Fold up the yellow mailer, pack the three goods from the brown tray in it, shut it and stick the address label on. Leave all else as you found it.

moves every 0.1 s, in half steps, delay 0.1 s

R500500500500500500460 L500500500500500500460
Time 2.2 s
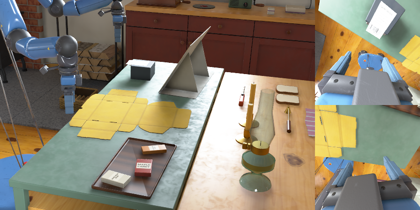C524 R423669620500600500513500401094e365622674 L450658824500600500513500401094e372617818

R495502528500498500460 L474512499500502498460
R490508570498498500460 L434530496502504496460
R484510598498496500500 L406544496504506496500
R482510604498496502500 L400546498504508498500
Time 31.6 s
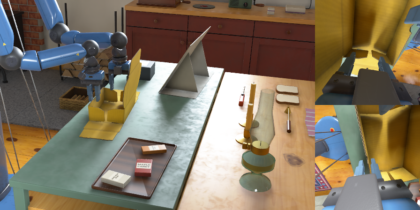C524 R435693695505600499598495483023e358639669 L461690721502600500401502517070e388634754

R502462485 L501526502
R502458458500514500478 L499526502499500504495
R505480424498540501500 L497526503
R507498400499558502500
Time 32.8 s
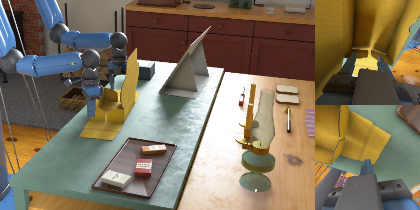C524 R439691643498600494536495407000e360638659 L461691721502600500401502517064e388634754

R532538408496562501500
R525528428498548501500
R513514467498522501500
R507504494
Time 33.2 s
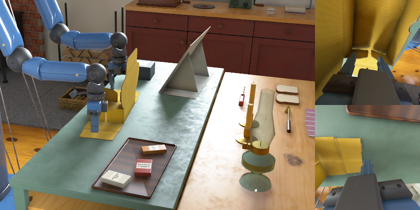C524 R444697626495600494497494400000e371635653 L461691721502600500401502517064e388634754

hold
R504502501500500500500
hold
R504520501500500500500
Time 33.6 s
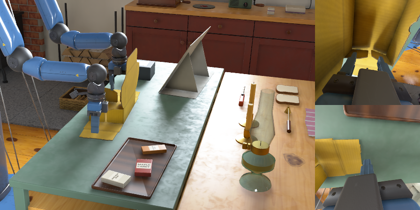C524 R444697626495600494497494400000e371634652 L461691721502600500401502517064e388634754

R507548502
R507558502
R505542503
R506522507
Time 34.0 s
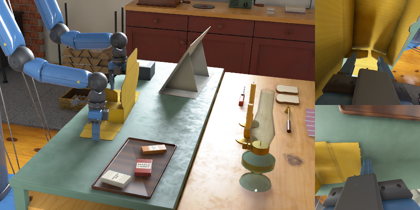C524 R445707626495600494497494400000e373634652 L461691721502600500401502517064e388634754

R506508515
R508508521
R507510517 L498524501
R506506513501498487500
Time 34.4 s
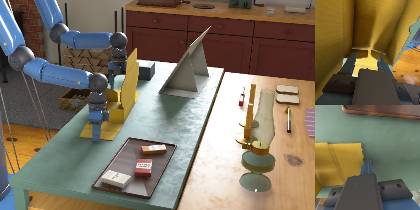C524 R445707628496600493496493400000e373634653 L461691721502600500401502517064e388634754

R506496513498496465500
R504484513503500453500
R505474517517506451500
R506468527539516462500
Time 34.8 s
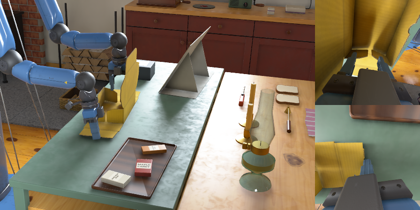C524 R446705630521598494494495400000e360638656 L461691721502600500401502517064e388634754

R507460540564524478500
R510452543576520489514
R509444539572508496500
R510442537549498498532
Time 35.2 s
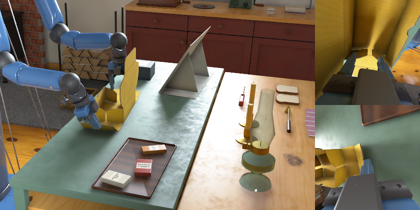C524 R446695636538587532482541411000e353639655 L461691721502600500401502517064e388634754

R511446538518492499500
R510450543495494497540
R510454549481498499534
R508468541482500501500
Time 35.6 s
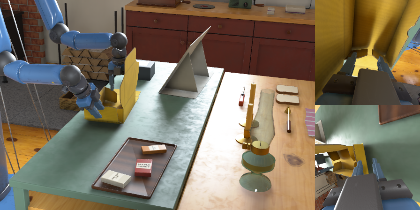C524 R448683645538583542485550414038e355639654 L461691721502600500401502517064e388634754

R504486522
R504498505498500501500
hold
hold
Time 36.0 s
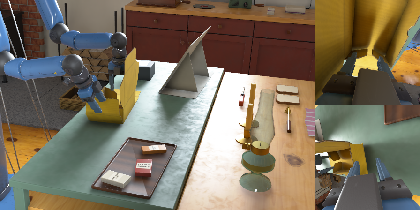C524 R448680649538585536485544411050e353640657 L461691721502600500401502517064e388634754

hold
R509496533487502499516 L500522506
R517488566476504496500 L498522509
R523494581477506494500 L499522511
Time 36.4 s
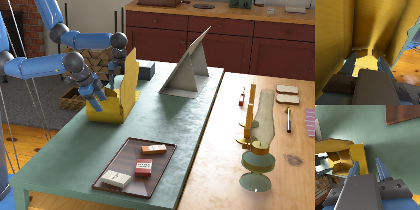C524 R449679653538587530484538409050e352640658 L461691721502600500401502517064e388634754

R529504581483506490500 L499522513
R532522570488504487500 L500522515
R530540556490504486500 L499524513
R527548536491504484500 L498524509
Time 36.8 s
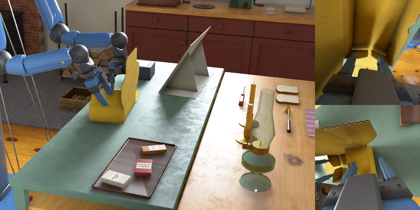C524 R454681669547587518483528406066e349640661 L462691722502600499401502517064e388634755

R524550520489504484500
R519546507480504489500
R514538498474502495495
R509534493475500499500
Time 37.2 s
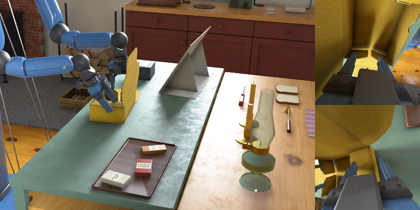C524 R458691673555583506483518403066e347641663 L462691722502600500401502517064e388634755

R504534491478500502500
R501538489478502504500
R500538485480500504500
R501536487485500504495
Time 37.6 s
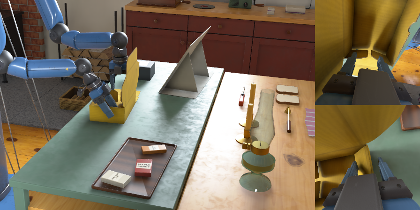C524 R459698671554583492482502402062e348640664 L462691723502600499401502517064e388634755

R502530491488500503500
R503518495494500502495
R501510496
R501506496499500502495
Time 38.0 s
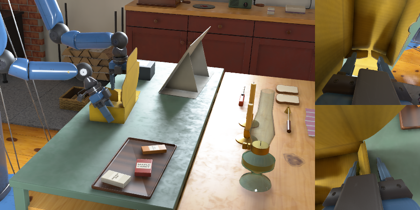C524 R458702669554583487483495402052e350640664 L462691723502600499401502517064e388634755

R501504496
R500502494499502502495
R500500494
R502498493498500501495
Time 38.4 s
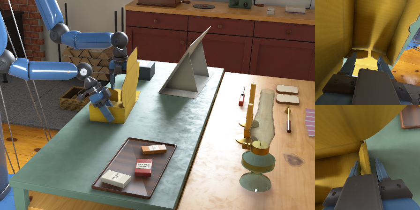C524 R458702670553584487482496402044e350640664 L462691723502600499401502517064e388634755

R502498493
R502498493498500501495
hold
R502502493498502501495
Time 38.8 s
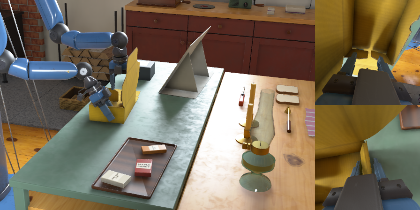C524 R458702669553584487483496402036e349640664 L462691723502600500401502517064e388634755

hold
R502500493497500503495
hold
R502502493498502501495
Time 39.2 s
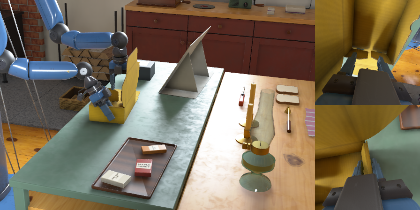C524 R458702669553584487483496402029e350640664 L462691723502600500401502517064e388634755

hold
R500502494498500501495
R501502496
R501504498496502501495
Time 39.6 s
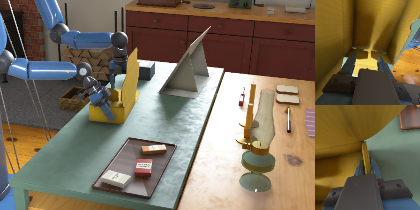C524 R458702669554583488483496401022e349640664 L462691723502600500401502517064e388634755

R501502498
R504502499497502503495
hold
R504502499496502501495
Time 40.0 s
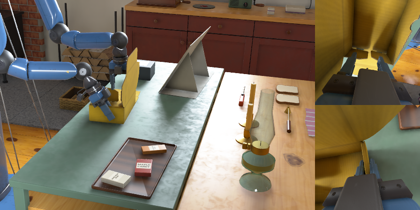C524 R458702668553584487483496402017e349640664 L462691723502600500401502517064e388634755

hold
R504504501496502501495
R504500501
R502496501496500501495
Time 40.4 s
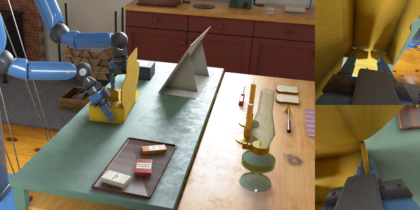C524 R458702668554584488483496402015e349640664 L462691723502600500401502517064e388634755

R503496503496500501505
R505500503498502501505
hold
hold
R505502503496502501507
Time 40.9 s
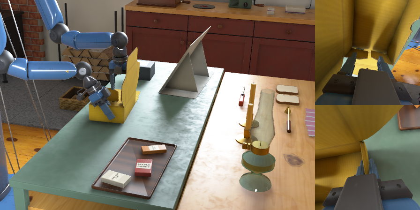C524 R458701668553584488483496402013e349640664 L462691723502600500401502517064e388634755

R505514503
R505526503
R505528503500502500507
R503536503502502501507
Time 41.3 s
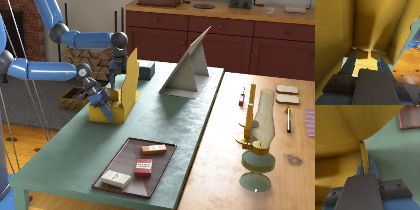C524 R458703668554583488483497401015e349640664 L462691723502600500401502517064e388634755

R504502501498500501500 L508504500500500500500
hold
L506504500
hold
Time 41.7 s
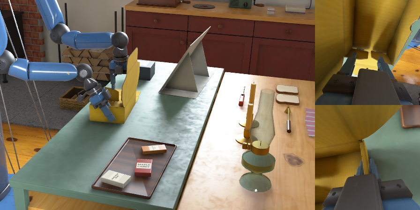C524 R459704669553584489484498401014e349640664 L463691723502600500401502517065e388635755

hold
R502508499499500498500 L499482502
R506520498501500498500 L499466511500494500495
R503518497 L503476541500468500500
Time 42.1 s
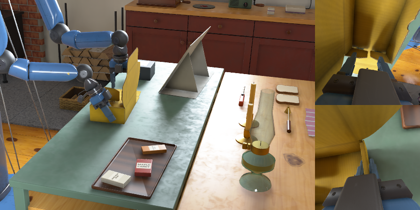C524 R459704669554584490484498401014e350640664 L462688724502600500401502516065e388634755

L507500569502440501500
L510510580504428501500
L509514583504426499495
L510520580504426499500
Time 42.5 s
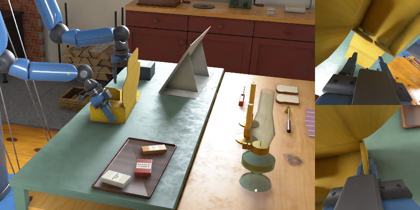C524 R459704669554584490483499401014e350640664 L463687739502600503404503472055e386635759

L516524577504426499495
L521530575504426499500
L523534573504426499495
L524536570504426499500
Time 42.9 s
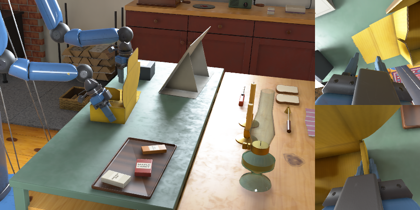C524 R459704669554584490483499401014e350640664 L466692756500600506435505424045e387636763

L523534566504430499495
L513520540502456499500
L506506513502486499495
L502502499
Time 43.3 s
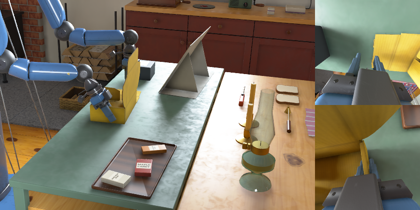C524 R459704669554584490483499401014e350640664 L469698767498600507470506405035e391634767

L501502498501502502495
hold
L504502499500500500495
hold
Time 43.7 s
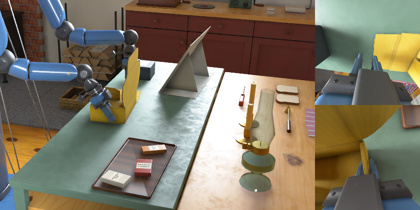C524 R459704669554584490483499401014e350640664 L469698767498600507470506405025e391634767

L502502499500500500495
hold
L504502499500500500495
hold
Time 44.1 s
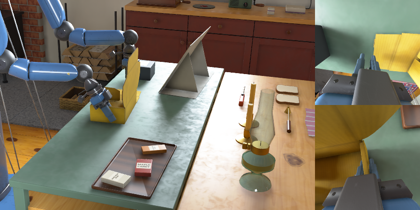C524 R459704669554584490483499401014e350640664 L469698767498600507470506405015e391634767

L503500497501500502495
hold
L502502499500500500497
hold
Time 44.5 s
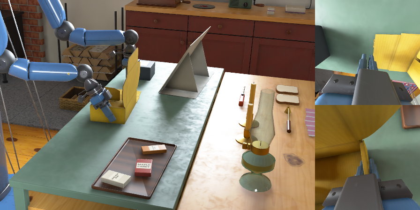C524 R459704669554584490483499401014e350640664 L469698767498600507470506405004e391634767

L502504499500500500495
L506526498
L508554500
L506554498
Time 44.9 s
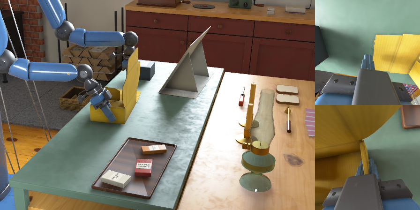C524 R459704669554584490483499401014e350640664 L469702767498600507470506405000e391634767

L503534495
L501516487
L501506481
L501508481
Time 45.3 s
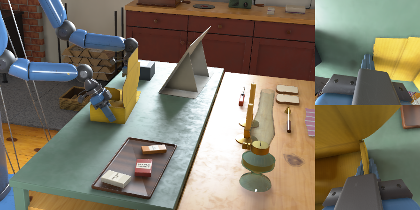C524 R459704669554584490483499401014e350640664 L469707766499600507470507405000e393633766

L500506485
L501500487493502483500
L501492487487504462500
L498480484477498457500
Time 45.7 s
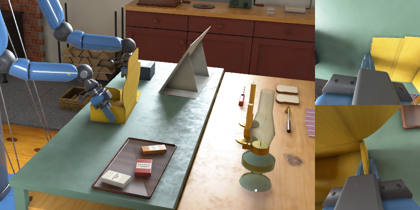C524 R459704669553584490484499401014e350640664 L470707765508600505471507405000e389635766

L496470480464492462500
L494464471445482482500
L491458461427476506514
R500518500 L492452459426484519500
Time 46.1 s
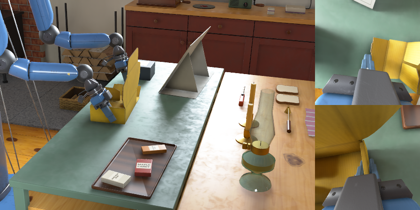C524 R459704668553584490484499401014e351640664 L469700761530593477482482403000e373640769

L494446464435498521532
L495444466462504511500
L496448464490506501532
L493452454509506495500
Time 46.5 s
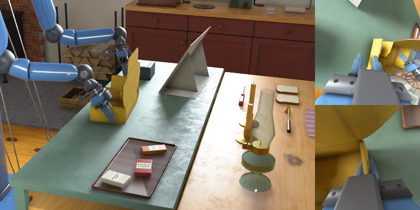C524 R459704668553584490484499401014e350640664 L467688754521581445488447416039e377639772

L492456450519502493500
L494472464515500496500
L500490485
L504500499500500500500
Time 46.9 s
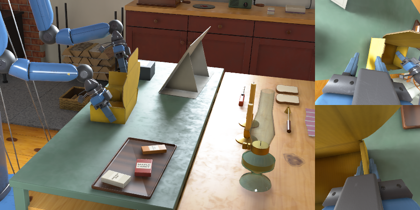C524 R459704668553584490484499401014e351640664 L465680745524585454485456411050e373640769

hold
hold
hold
L504504499
L506506498
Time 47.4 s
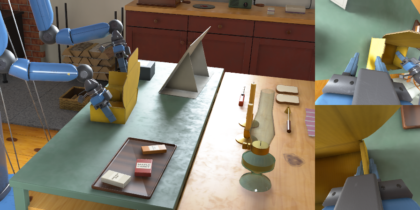C524 R459704668553584490484499401014e350640664 L465680746524585454485456411050e373640769

hold
hold
L505500495502500499516
L502492470511498495500
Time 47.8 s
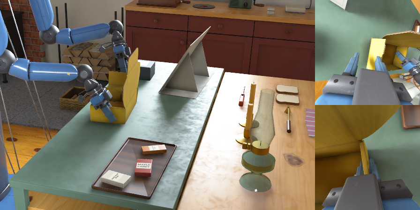C524 R459704668553584490484499401014e350640664 L466680745524585454485456411050e373639769

L499486444520496490500
L498492426519496486500
L500504419513496486500
L506524426508496485500
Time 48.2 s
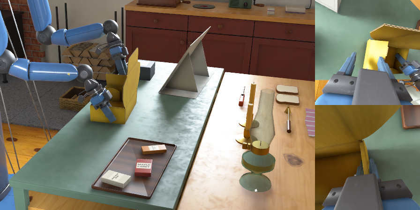C524 R459704668553584490484499401014e351640664 L465678733532588465484469406066e370640767

L510540439503494482500
L513548459503494482500
L516550475505496482500
L516546489512498484500
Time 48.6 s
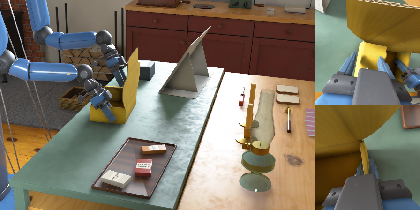C524 R459704669553584490484499401014e350640664 L467686721545584470484475405066e366640765

L512538499521498486495
L510534506524498489500
L507536510523500493500
L506538513520500498500
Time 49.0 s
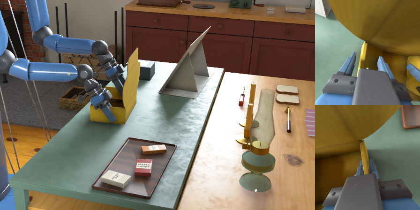C524 R459704668553584490484499401014e351640664 L469694721553583483483491402065e365640764

L504538515518500499495
L504534513516500498500
L503530510512500499495
L504520505
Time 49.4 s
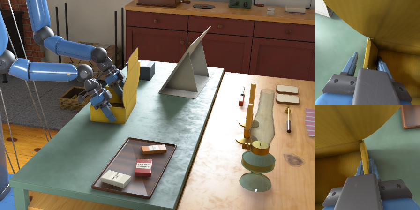C524 R459704668553584490484499401014e350640664 L469702723555583494483504402052e367640763

L504508505502500499495
hold
L504500505501498502495
L503498503
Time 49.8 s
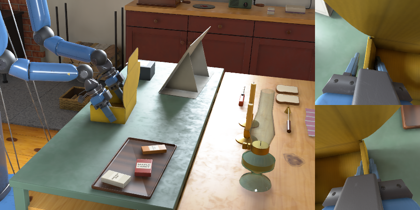C524 R459704669553584491484499401014e351640664 L469703724555583494483505402043e367640763

L505496505502500499495
L505496505
L504496505502500499495
hold
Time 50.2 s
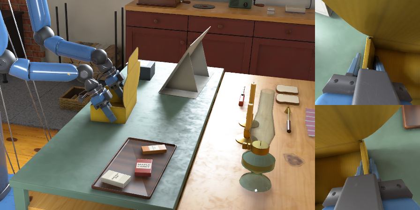C524 R460704669554584491484500401014e351640664 L469702723555584494483505402036e367640763

L504500507502498499495
L504500507
L504500505502500499495
hold
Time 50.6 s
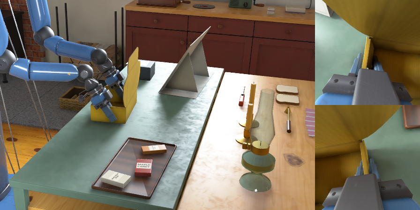C524 R460704669553584491484499401014e351640664 L469702724555583494483504402029e367640763

L504500505502500501495
L503498503
L503496503504498499495
hold
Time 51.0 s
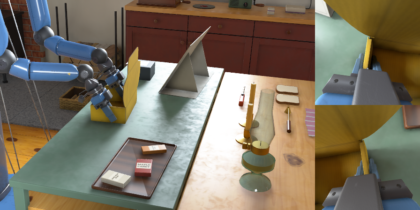C524 R460704669553584491484499401014e351640664 L469702724555584494483504402022e367640763

L502498501502500499495
hold
L502500501504500501495
hold
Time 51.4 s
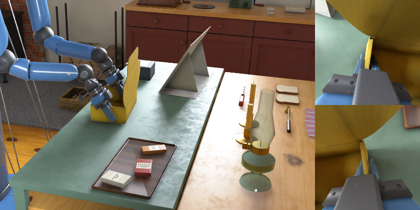C524 R460704669554584491484500401014e351640664 L469701724555583493483504402018e367640763

L502500499504498499495
hold
L501496498
L499492496502500499495
